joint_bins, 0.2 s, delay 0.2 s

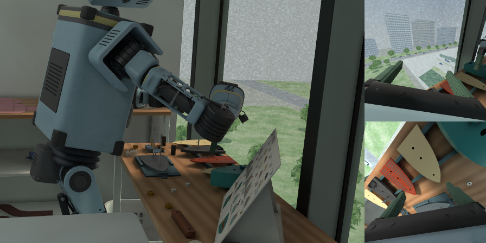R joints 58 48 -55 116 72 -89 -86, 398 -193 929, 0 25 -97, -60 -77 -20, 103. L joints 42 48 -56 112 -38 -8 -107, 509 107 1011, 71 -70 -2, -68 -68 -27, 110. Torso joints 497. Base. Camera -566 -1698 1394, 47 86 -21, 88 -47 6

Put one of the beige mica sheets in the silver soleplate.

135 118 112 105 111 127 90 239 152 123 104 127 181 80 114 239 128 128 128 128
